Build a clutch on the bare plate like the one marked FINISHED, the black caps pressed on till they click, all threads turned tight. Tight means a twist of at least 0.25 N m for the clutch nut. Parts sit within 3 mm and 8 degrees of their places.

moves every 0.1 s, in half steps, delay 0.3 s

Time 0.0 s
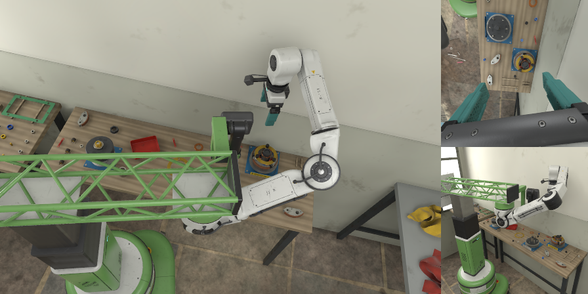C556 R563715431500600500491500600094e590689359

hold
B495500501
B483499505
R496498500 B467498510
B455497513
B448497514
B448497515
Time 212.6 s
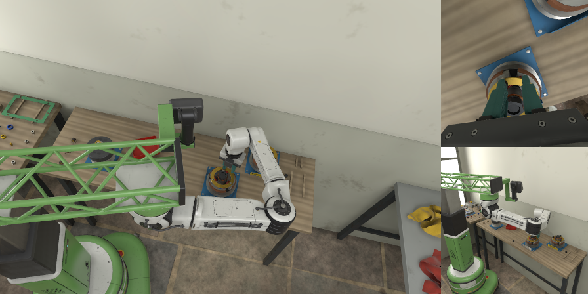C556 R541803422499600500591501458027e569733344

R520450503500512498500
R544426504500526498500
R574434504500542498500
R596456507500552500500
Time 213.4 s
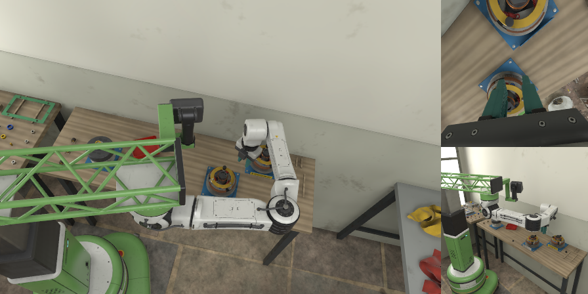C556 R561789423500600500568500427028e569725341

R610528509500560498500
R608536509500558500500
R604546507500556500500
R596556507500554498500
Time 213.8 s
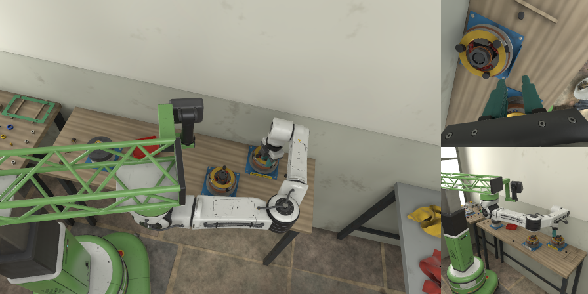C556 R585791425500600500529500404028e569726344

R580568507500544498500
R562572507500534498500
R536562503500520498500
R516546500500510498500
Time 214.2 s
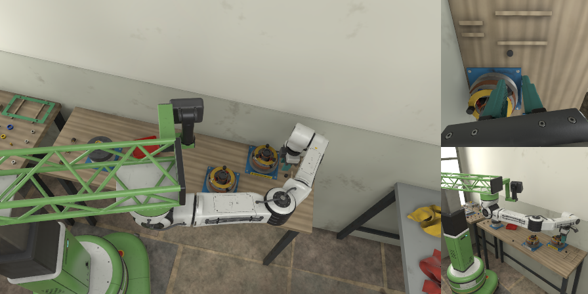C556 R606804427499600500489500401028e568733353

R504526501
hold
hold
hold
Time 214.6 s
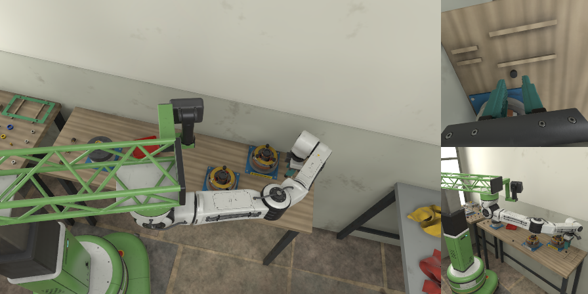C556 R610812427500600500482500402028e567739357

hold
R500516502
R499534504500498498500
R497546504
R498544500
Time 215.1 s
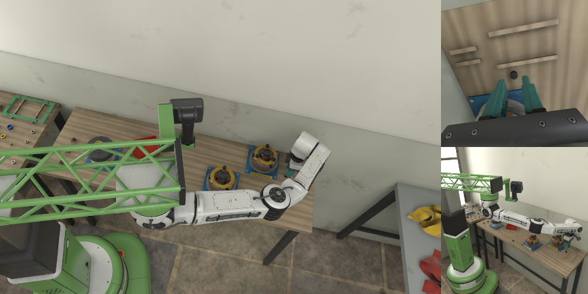C556 R610813427500600500482500402028e567739358

R500534500
R500520500
R500508500
hold
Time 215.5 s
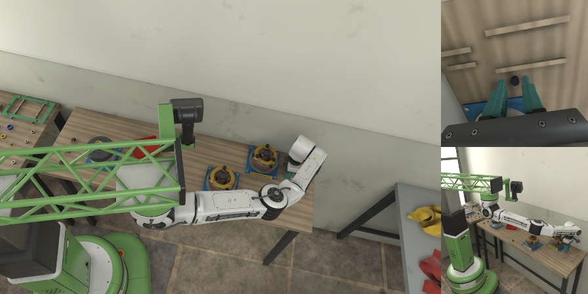C556 R610822427501600500483500402028e566744359

hold
R498498500500500500472
hold
R500500500
hold
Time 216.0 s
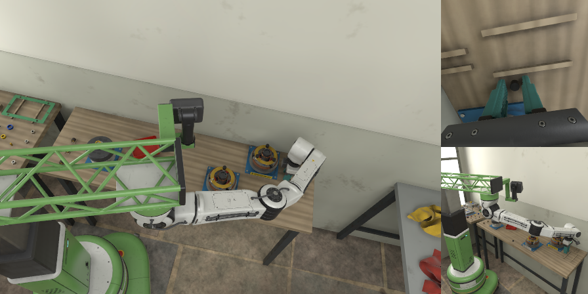C556 R609823427501600500483500401028e566745360

hold
hold
hold
hold
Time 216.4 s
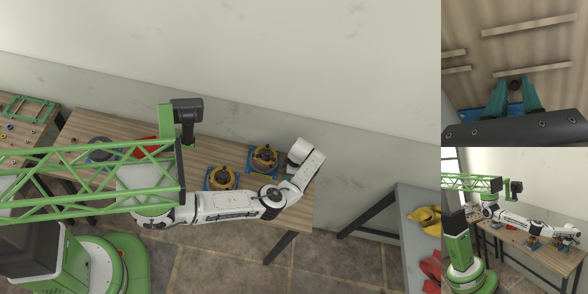C556 R609824427501600500483500401017e566745360

R500494500
R498478500
R494458499
R477432495500496500500
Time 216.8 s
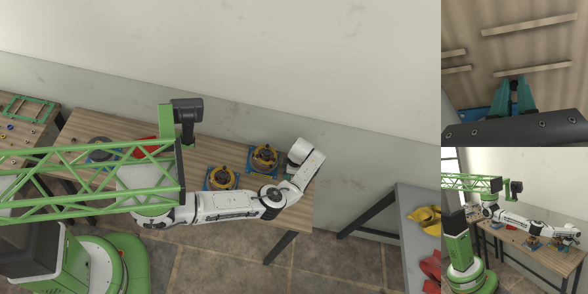C556 R609823427501600500483500401015e566744360

R453414489500492500500e513456449
R430414484500488500500e512458443
R412424482498484502500e506462440
R400436480498482502500
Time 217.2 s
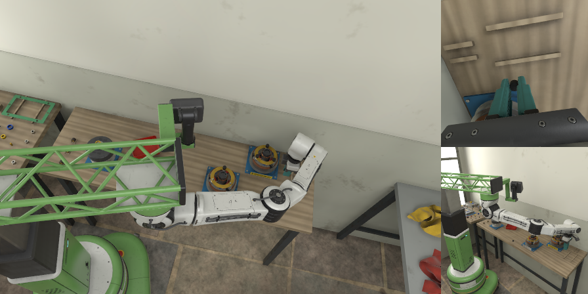C556 R605810426501600500485501401015e568737353

R392446479500482502500
R386456478500482502500
R384464476500482502500
R384472476500480502500
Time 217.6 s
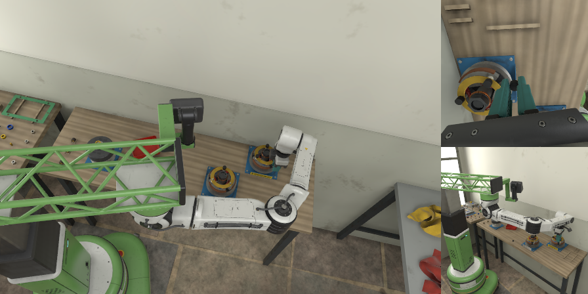C556 R585797422502600500497500400015e569730341

R382478475500480502500
R380486475498480502500
R380492475498480502500
R380504475500480502500
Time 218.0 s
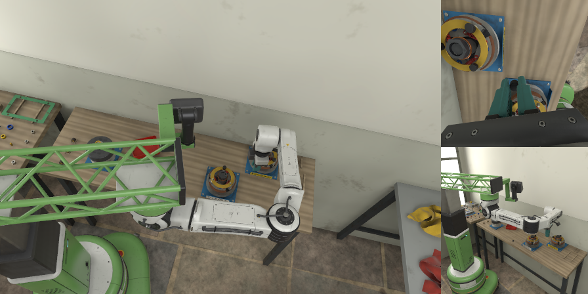C556 R561790417502600501511500401015e569726335

R382516475500480502500
R394534479500482502500e500530528
R413546484500486502500
R445548488500492502500
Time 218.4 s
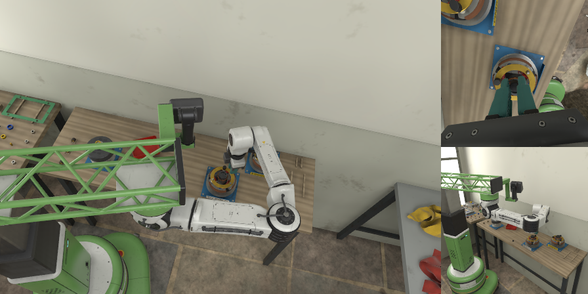C556 R537791412501600500525500403015e569725336

R473542494500496500500
R490524499500498500500
hold
hold
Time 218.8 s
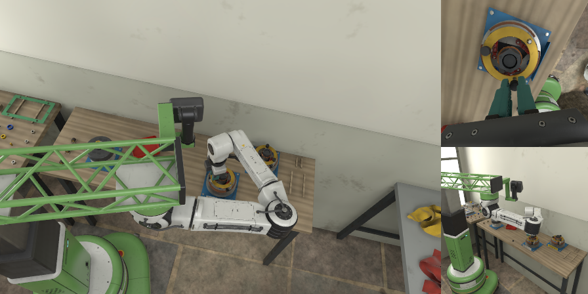C556 R524801409501600500532500405015e569732341

hold
R502500500
R502502498
R502506498
R502508500
R500510500
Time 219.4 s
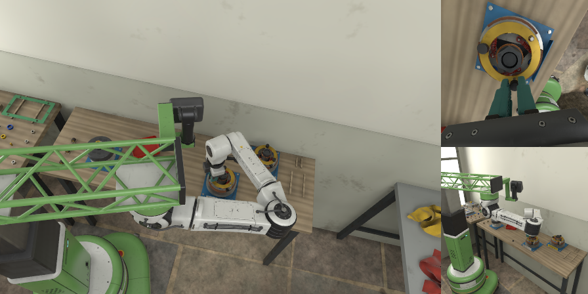C556 R524802410501600500532500405015e569733341

R500512500
R500512500
hold
R500496500
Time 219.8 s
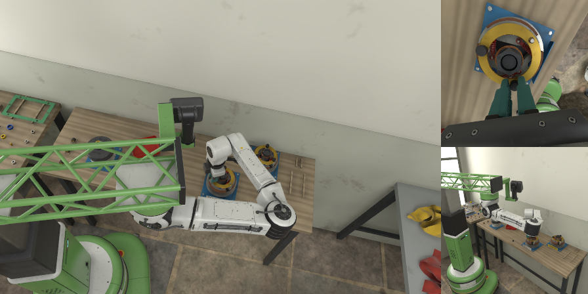C556 R524804409501600500532500405015e568734341

hold
hold
hold
hold
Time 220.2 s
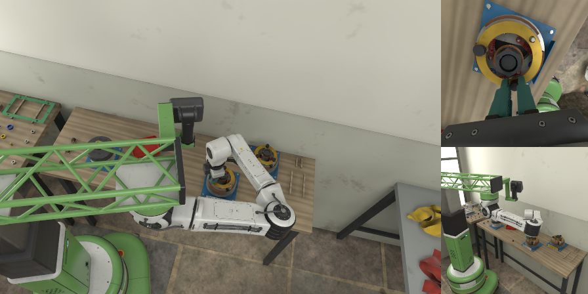C556 R524804409501600500532500405015e568734341

hold
R502498500500500500513
hold
hold
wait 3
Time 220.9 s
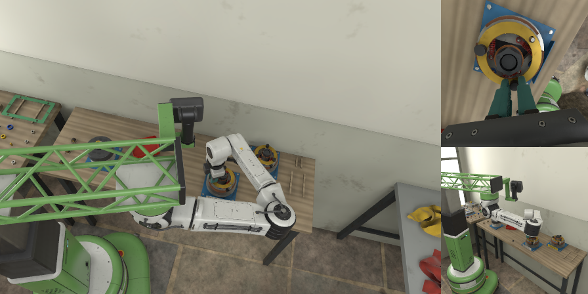C556 R524804409500600500532500405025e568734341

R500496500
R500490500
R501486494
R504486486
R507492481
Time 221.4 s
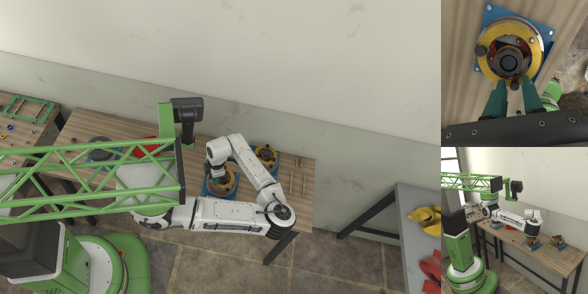C556 R524803409501600500532500405028e569734341

R507498477
R505506480
R504512488
R500514498
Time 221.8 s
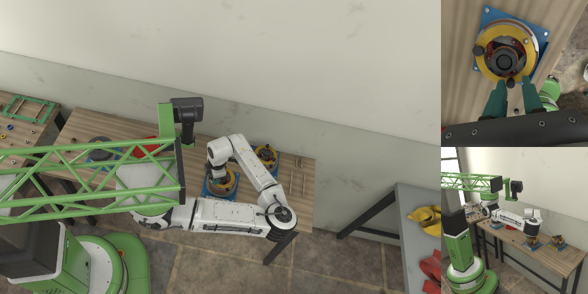C556 R525801406501600500532500405028e568732336

R500514500
R500518500
R500522500
R500522500
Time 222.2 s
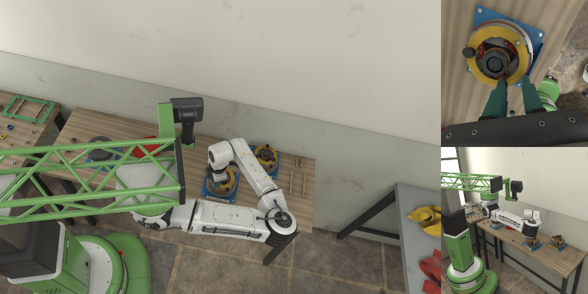C556 R526803405500600500532500405028e568733334

R500522500
hold
R500522500496500499500
hold
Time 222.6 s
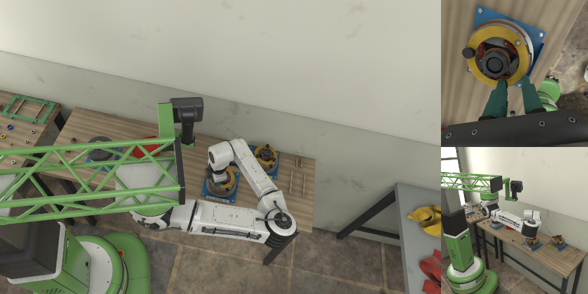C556 R526803405500600501532501405027e568733334

R500518500
R500502500
R496478499496498499500
R476446499496490501500
R450430495497480504500
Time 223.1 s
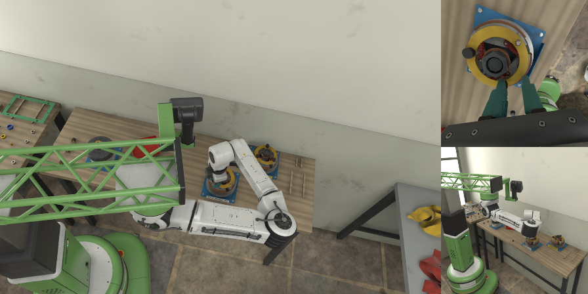C556 R526803405500600501532501405028e568733334

R418460493497468506500
R396502489495460509500
R388538490493456509500
R396558489493458507500
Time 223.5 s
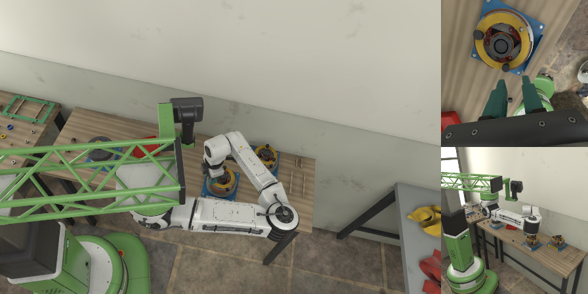C556 R516793404498600499545500410028e569728340

R411566489495464507500
R426566492495472507500
R450556495497482504500
R474542496498490502500
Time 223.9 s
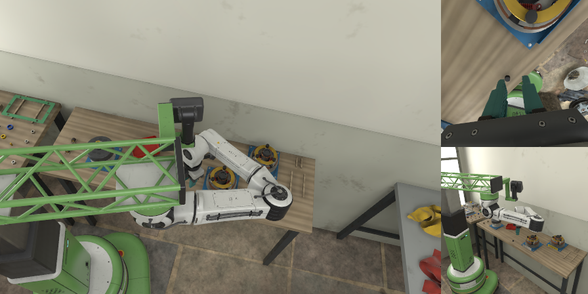C556 R495803402494600493569499427028e567737360

R490522499
hold
R500500500
hold
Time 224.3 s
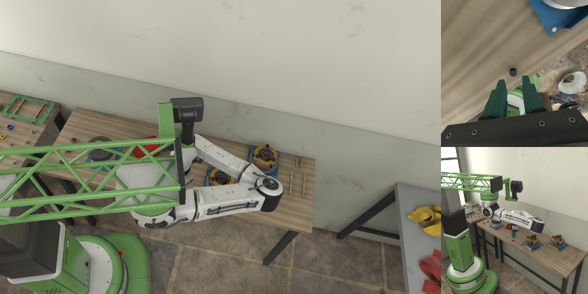C556 R488813401493599490575499434028e564744367

hold
R500516500502500500500
R498534500
R498544500
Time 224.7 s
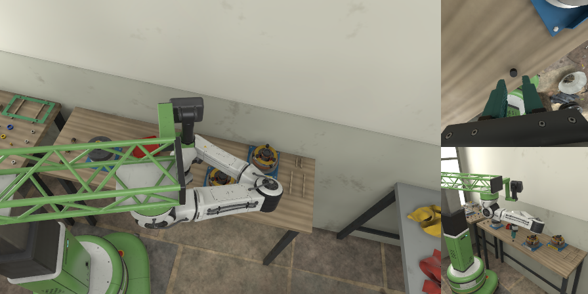C556 R488813401492599490575499434028e564745367

R500542500
R500532500
R500520500
R500508500
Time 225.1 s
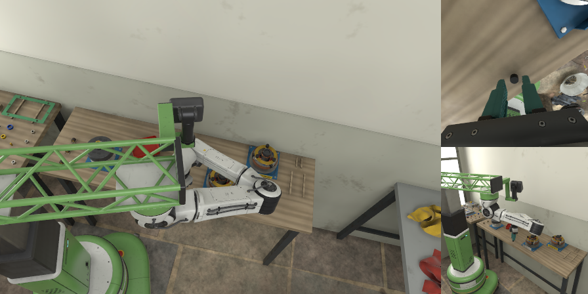C556 R488821401492599491575500434028e563749366

hold
hold
R500500500500498500472
hold
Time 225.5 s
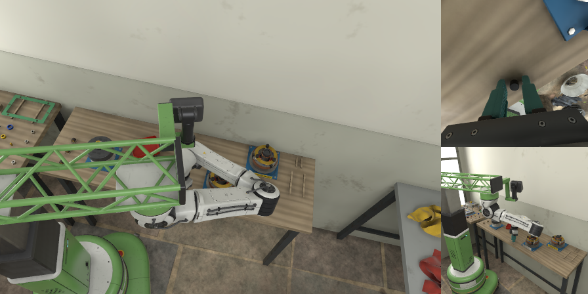C556 R488823401492599491575500434028e563750365

R500500500500500500500
hold
hold
hold
R500496498
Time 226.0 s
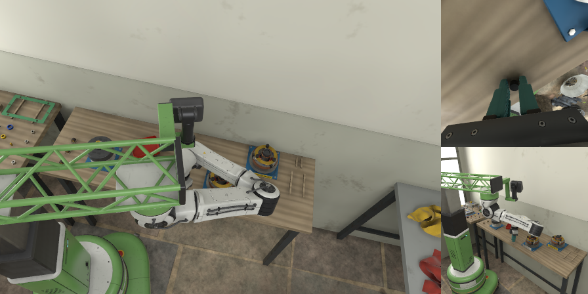C556 R488823401492599491576500434015e563750365

R504480499500496500500
R512460502500490500500
R540440504500474500500
R568428506500454500500
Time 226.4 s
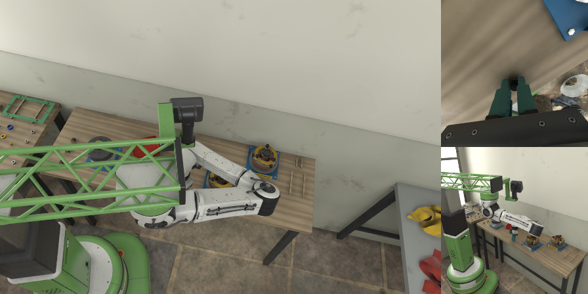C556 R488822401492599491576500435015e563749365

R588426506500440500500e526406445
R598430510500434500500
R604436509500430500500
R608442509500426500500
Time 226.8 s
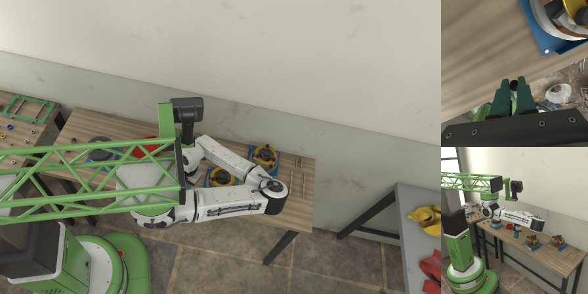C556 R500808402495599489592500460015e568733359

R612452510498422500500
R614466510498420500500
R608492511500426500500
R592518509500436500500
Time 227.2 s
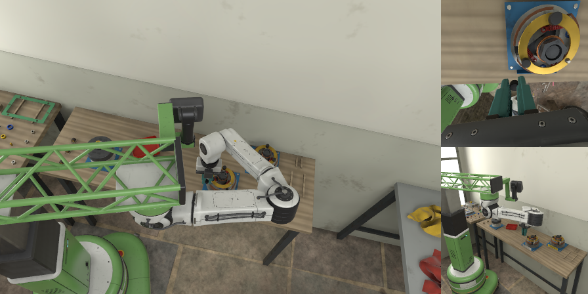C556 R523796404501599488599500511015e569718346

R558536506500458498500
R526538502500480498500
R508526499
R500510500500498500500
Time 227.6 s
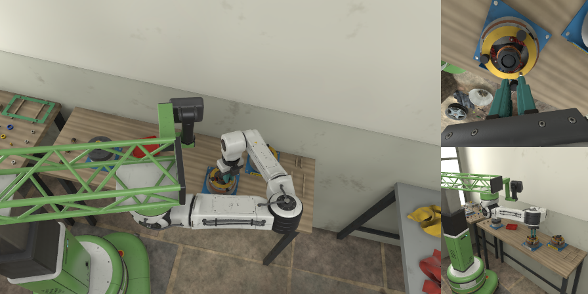C556 R542799406507599489584500554015e569716339

hold
hold
hold
R500500500502500500500
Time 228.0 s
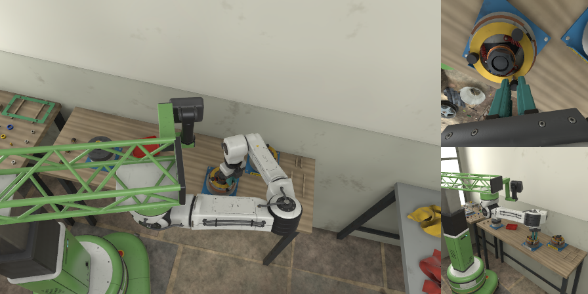C556 R542801406507599489584500555015e569718339

R498502502
R498504502
R498508502
R500510500
R500512500
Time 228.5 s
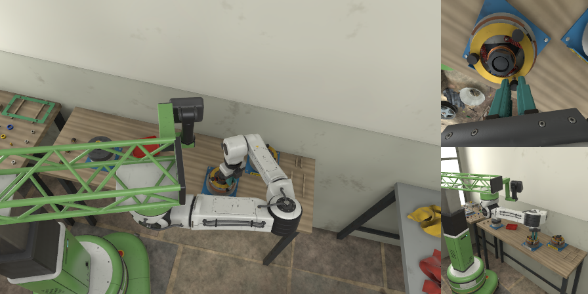C556 R542802406507599490584500555015e569718339

R500512500
hold
R500502500
R500500500
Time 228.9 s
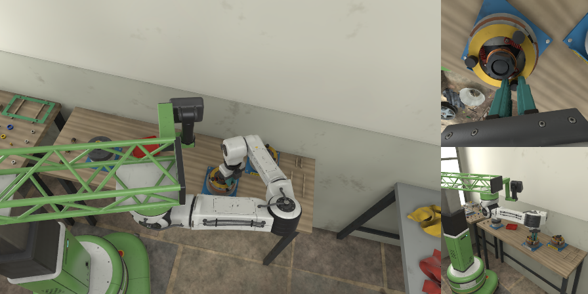C556 R542804406507599490584500555015e569720340

hold
hold
hold
hold
hold
R500500500500500500513
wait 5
R500496500502500500500
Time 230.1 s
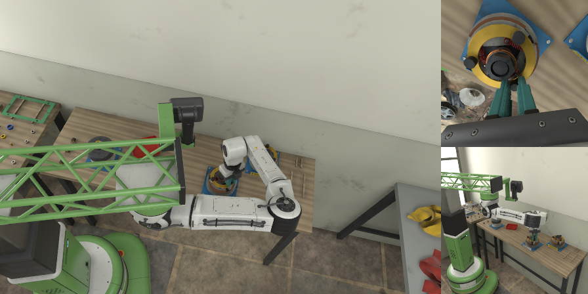C556 R542805406507599490584500555024e569720340

R500488500506500503500
R502482500509500505500
R507482505511500508500
R513490510509500507500
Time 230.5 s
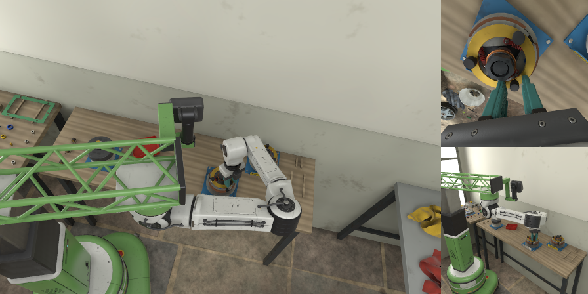C556 R542804406506599492584500555028e569720338

R516498512507500505500
R517504510505500505500
R511510508504500503500
R504514503
